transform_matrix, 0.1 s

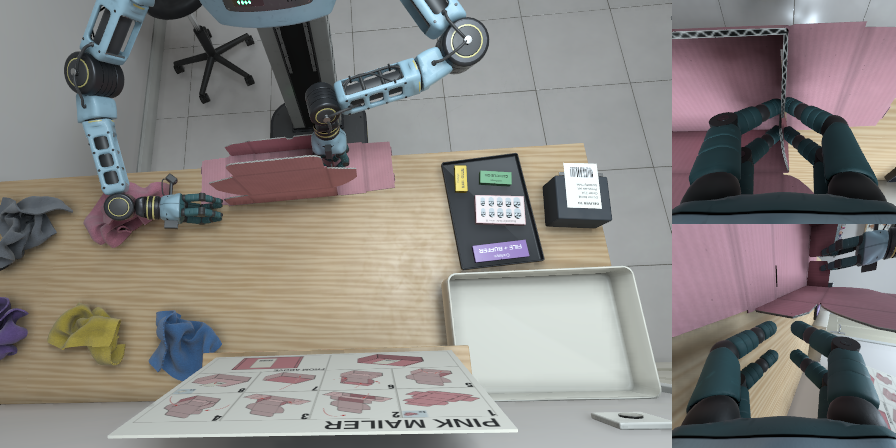R 506 -197 854, -3 92 -39, -1 39 92, 14, tips 18 -15 131, 19 15 131, -19 15 131, -19 -15 131. L 397 110 853, 18 0 -98, 0 100 0, 0, tips 19 5 129, 19 -8 126, -19 -7 131, -19 5 129. Base. Camera 830 186 1793, -27 -7 -96, 3 100 -9
right matrix: -0.999 -0.007 -0.031 0.506 -0.031 0.387 0.922 -0.197 0.006 0.922 -0.387 0.854; gripper: 0.014; thumb: 0.018 -0.015 0.131; index: 0.019 0.015 0.131; middle: -0.019 0.015 0.131; ring: -0.019 -0.015 0.131
left matrix: -0.984 0.003 0.179 0.397 0.003 1.000 0.001 0.110 -0.179 0.002 -0.984 0.853; gripper: 0.000; thumb: 0.019 0.005 0.129; index: 0.019 -0.008 0.126; middle: -0.019 -0.007 0.131; ring: -0.019 0.005 0.129
base: 0.000 0.000 0.000

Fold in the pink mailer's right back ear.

right matrix: -1.000 0.011 -0.029 0.472 -0.023 0.374 0.927 -0.162 0.021 0.927 -0.374 0.846; gripper: 0.013; index: 0.019 0.014 0.131; middle: -0.019 0.014 0.131; ring: -0.019 -0.014 0.131
left matrix: -0.986 0.006 0.167 0.397 0.006 1.000 0.000 0.111 -0.167 0.001 -0.986 0.848; thumb: 0.018 -0.022 0.109; index: 0.019 0.026 0.101; middle: -0.019 0.035 0.092; ring: -0.019 -0.034 0.094
